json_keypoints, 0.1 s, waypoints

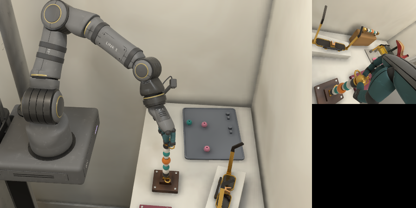R 426 -65 1004, 0 0 -100, 46 -89 -1, 8, tips 14 24 91, 15 51 92, 6 38 52. Base. Camera 455 -868 1824, -6 76 -65, 100 7 0
{"arm": {"points": [426.9, -65.8, 1123.5, 419.9, -52.8, 1003.6, 432.8, -77.8, 1003.4], "thumb": [14.1, 24.0, 91.1], "index": [14.8, 51.4, 91.8], "middle": [5.6, 38.1, 52.3]}, "base": [0.0, 0.0, 0.000]}

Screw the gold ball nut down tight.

{"arm": {"points": [426.3, -64.0, 1119.4, 427.8, -54.5, 999.4, 424.2, -74.2, 999.4], "thumb": [15.3, 32.7, 87.1], "index": [16.0, 42.9, 87.7], "middle": [5.6, 38.1, 52.2]}, "base": [0.3, 0.0, 0.000]}
